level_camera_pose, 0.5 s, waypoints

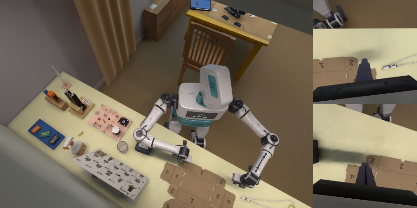R 188 1438 277, 0 100 0, 93 0 -38, 3. L 578 1443 127, 0 100 1, 93 0 -37, 0. Base. Camera 2233, 1 89 46, 100 -1 0
R547859319500600500593500462003 L645861282500600501593500463000 B500500500

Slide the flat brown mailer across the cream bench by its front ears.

R543875320500600500591500458000 L637875276500600500591500458000 B501500500
